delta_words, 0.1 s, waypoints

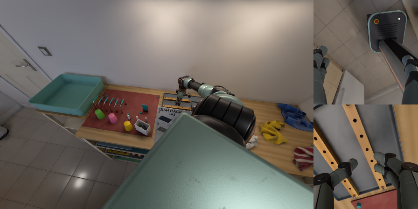R 199 730 614, 0 100 -1, -46 -1 -89, 28, tips 0 -23 146, 12 22 147, -12 22 147. L -239 734 -216, 6 100 -1, 75 -4 66, 126, tips 0 75 145, 12 -74 147, -12 -74 147. Base. Head -50 51. Camera 1682, 0 78 63, 100 0 0

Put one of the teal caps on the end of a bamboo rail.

R right 10 away 2 cw 10 open 1t500500500i500500500m500500500 L right 1 tipleft 1 B500500500 E504500
